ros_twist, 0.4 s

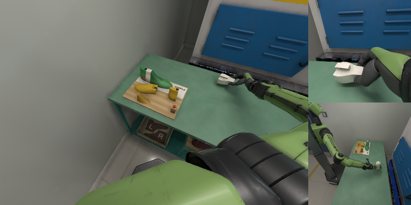R 459 -675 69, 60 20 -78, 56 -80 22, 25, tips 14 26 124, 23 68 125, 6 65 125, -10 42 56. Base. Camera 118 -23 599, 53 -18 -83, -31 -95 0

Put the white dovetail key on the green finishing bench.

twist: {linear: {x: 0.054, y: 0.069, z: 0.027}, angular: {x: -0.57, y: 0.20, z: 0.36}}
gripper: {position: 0.010}
thumb: {thumb_x: 0.000, thumb_y: 0.000, thumb_z: 0.000}
index: {index_x: 0.000, index_y: 0.000, index_z: 0.000}
middle: {middle_x: 0.000, middle_y: 0.000, middle_z: 0.000}
ring: {ring_x: 0.000, ring_y: 0.000, ring_z: 0.000}
cmd_vel: {linear: {x: 0.000, y: 0.000}, angular: {z: 0.000}}
